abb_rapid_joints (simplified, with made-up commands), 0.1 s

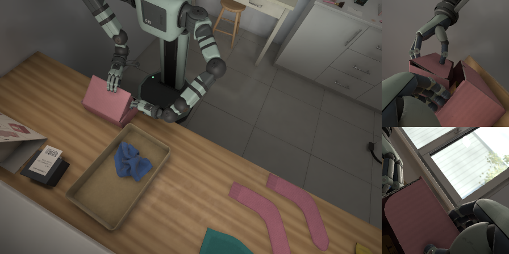R joints 122 -1 41 121 36 72 -4, 520 17 874, 65 17 -74, 67 34 66, 37, tips 16 23 103, 18 74 106, 3 73 105, -11 80 103. L joints 87 48 65 76 1 -55 -112, 530 146 809, 4 -56 -83, -3 83 -56, 50, tips 12 -8 105, 17 -71 105, 3 -71 105, -11 -71 102. Torso joints 624. Base. Camera 920 528 1664, -45 -11 -89, -44 89 11
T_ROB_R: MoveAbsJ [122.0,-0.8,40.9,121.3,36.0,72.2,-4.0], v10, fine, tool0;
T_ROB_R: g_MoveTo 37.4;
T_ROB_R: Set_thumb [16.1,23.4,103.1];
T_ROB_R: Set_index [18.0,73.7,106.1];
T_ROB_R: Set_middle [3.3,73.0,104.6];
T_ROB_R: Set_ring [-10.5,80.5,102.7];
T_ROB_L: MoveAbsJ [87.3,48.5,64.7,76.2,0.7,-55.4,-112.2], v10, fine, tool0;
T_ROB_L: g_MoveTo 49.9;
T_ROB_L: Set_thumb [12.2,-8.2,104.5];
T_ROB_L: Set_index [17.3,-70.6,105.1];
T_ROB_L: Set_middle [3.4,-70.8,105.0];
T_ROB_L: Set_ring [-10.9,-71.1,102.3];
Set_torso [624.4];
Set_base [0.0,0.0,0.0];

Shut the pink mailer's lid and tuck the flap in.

T_ROB_R: MoveAbsJ [118.9,-2.1,39.3,120.2,35.9,76.5,-4.0], v150, fine, tool0;
T_ROB_R: g_MoveTo 37.2;
T_ROB_R: Set_thumb [13.7,22.4,103.1];
T_ROB_R: Set_index [18.0,72.9,106.2];
T_ROB_R: Set_middle [3.3,70.0,104.6];
T_ROB_R: Set_ring [-10.5,77.5,102.7];
T_ROB_L: MoveAbsJ [87.2,47.9,64.1,75.9,1.3,-55.0,-112.2], v50, fine, tool0;
T_ROB_L: g_MoveTo 34.6;
T_ROB_L: Set_thumb [12.3,-8.4,104.5];
T_ROB_L: Set_index [17.3,-70.5,105.1];
T_ROB_L: Set_middle [3.3,-61.4,104.1];
T_ROB_L: Set_ring [-10.8,-71.3,102.3];
Set_base [-0.1,0.0,0.0];
